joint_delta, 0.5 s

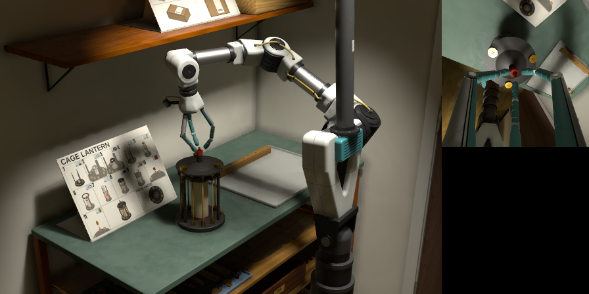R joints 124 3 -103 73 -63 101 -23, 494 85 292, -1 -21 -98, -2 -98 21, 30, tips 0 -21 199, 18 12 199, -19 10 199. Torso joints 298. Base. Camera -777 1592 1108, 57 -73 -38, -79 -61 0

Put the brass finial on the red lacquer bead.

R530649475634501480624501t500499500i501500500m500500500 B500500500
